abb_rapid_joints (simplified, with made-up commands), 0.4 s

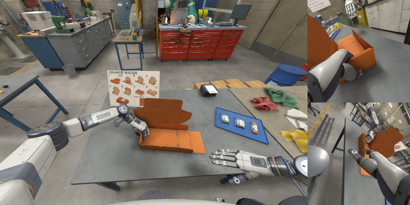R joints -50 36 48 130 99 -83 -70, 228 -357 924, 6 13 -99, 41 90 14, 47, tips 76 79 90, 26 138 103, 4 144 110, -16 135 108, -35 114 95. L joints 59 31 -87 74 121 -67 -72, 447 60 822, -34 -9 -94, 22 96 -18, 4, tips 15 -39 123, 20 -58 126, 5 -57 124, -12 -58 120, -28 -55 109. Torso joints 745. Base. Head -2 45. Camera 131 -3 1459, 71 -3 -70, -4 -100 0
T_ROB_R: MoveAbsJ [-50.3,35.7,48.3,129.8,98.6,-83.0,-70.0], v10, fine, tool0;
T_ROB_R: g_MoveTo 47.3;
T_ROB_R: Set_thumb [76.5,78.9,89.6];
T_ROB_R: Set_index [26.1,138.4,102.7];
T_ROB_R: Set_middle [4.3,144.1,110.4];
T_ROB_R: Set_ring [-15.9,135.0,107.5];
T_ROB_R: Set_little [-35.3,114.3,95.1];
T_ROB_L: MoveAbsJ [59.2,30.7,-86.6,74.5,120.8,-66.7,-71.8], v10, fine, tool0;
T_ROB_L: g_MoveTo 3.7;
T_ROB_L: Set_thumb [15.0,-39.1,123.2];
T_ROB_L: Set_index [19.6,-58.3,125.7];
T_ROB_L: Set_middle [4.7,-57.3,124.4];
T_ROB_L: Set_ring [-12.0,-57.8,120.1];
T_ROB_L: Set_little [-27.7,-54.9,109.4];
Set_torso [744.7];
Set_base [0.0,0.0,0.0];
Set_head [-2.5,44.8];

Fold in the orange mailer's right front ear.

T_ROB_R: MoveAbsJ [-50.2,35.4,47.3,130.1,97.8,-82.4,-69.9], v10, fine, tool0;
T_ROB_R: g_MoveTo 29.6;
T_ROB_R: Set_thumb [55.7,104.0,74.6];
T_ROB_R: Set_index [26.5,143.5,96.4];
T_ROB_R: Set_middle [4.2,153.0,102.3];
T_ROB_R: Set_ring [-17.6,144.6,97.5];
T_ROB_R: Set_little [-39.7,122.5,85.6];
T_ROB_L: MoveAbsJ [59.1,30.5,-86.6,74.1,121.0,-67.0,-71.9], v10, fine, tool0;
T_ROB_L: g_MoveTo 0.1;
T_ROB_L: Set_thumb [14.1,-56.7,116.1];
T_ROB_L: Set_index [20.2,-41.8,119.4];
T_ROB_L: Set_middle [4.8,-53.3,122.7];
T_ROB_L: Set_ring [-12.0,-58.1,120.5];
T_ROB_L: Set_little [-28.7,-53.9,109.4];
Set_base [-0.1,0.2,0.0];
